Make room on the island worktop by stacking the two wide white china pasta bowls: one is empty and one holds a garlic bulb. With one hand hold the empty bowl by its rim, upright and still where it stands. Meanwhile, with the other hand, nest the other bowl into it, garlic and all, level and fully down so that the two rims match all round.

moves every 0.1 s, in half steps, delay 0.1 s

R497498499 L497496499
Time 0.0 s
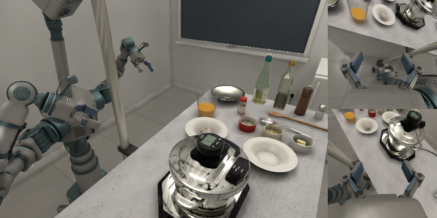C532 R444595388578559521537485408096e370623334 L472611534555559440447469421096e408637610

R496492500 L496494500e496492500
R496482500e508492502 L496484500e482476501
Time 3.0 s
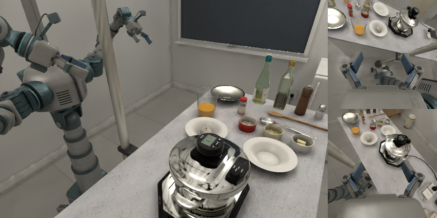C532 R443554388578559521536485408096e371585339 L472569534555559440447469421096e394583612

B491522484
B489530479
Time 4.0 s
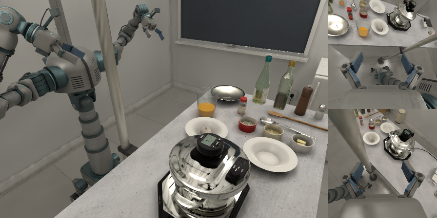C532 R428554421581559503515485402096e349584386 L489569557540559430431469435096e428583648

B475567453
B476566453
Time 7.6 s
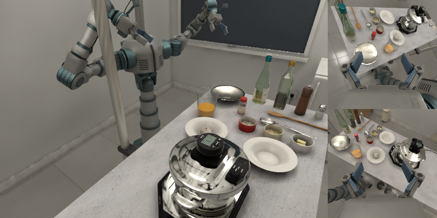C532 R483554464578559479485485402096e396585459 L582569576517559421414469459096e555583682

hold
R500516496505500497497 L498502489498504501497
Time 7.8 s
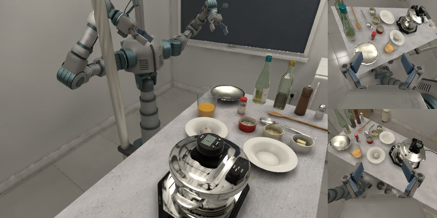C532 R483554465578559479485485402096e396585459 L582569576517559421414469459096e555582682

R502538492512502493489 L501510478495508503489
R506566487522502489500 L504520460491512505500
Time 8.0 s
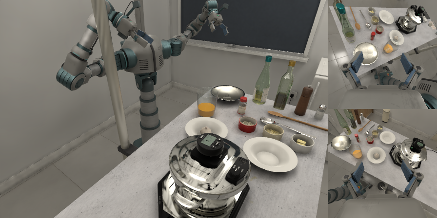C532 R484556464579558480484488402090e395586459 L583570575515558420414468461090e556583682

R508588486529502485491 L506528448490516506492
R508598493533504485500 L505532441488518507500
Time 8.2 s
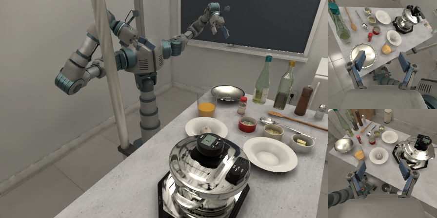C532 R485565463581556485483497401083e391592459 L584573570509555417413465467083e558584680

R504600502534504487490 L503532442487516505490
R502600515535502488500 L504534444486514508500
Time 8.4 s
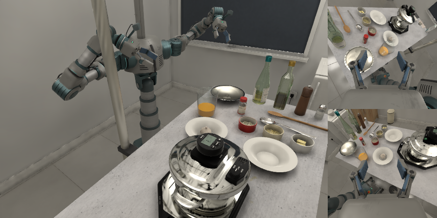C532 R486576462584553490482511402075e385600461 L585577563502552415412461474076e563586678

R503596524533500489490 L505532446486512508490
R505594532533500489500 L505534446487510510500
